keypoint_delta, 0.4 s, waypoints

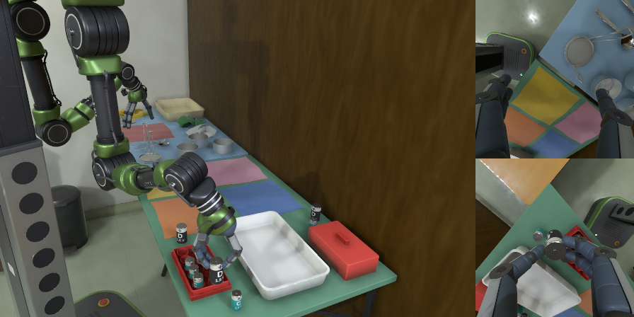R -34 577 701, 0 100 0, -97 0 25, 24, tips 0 -22 144, 12 19 146, -12 20 146. L -412 497 1520, 0 100 0, 52 0 85, 126, tips 0 75 145, 12 -74 147, -12 -74 147. Base. Camera 1523, 1 40 92, 100 -3 0

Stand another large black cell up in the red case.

R485496589484499518512499483t500517494i500486495m500486495 L500500500 B500500500
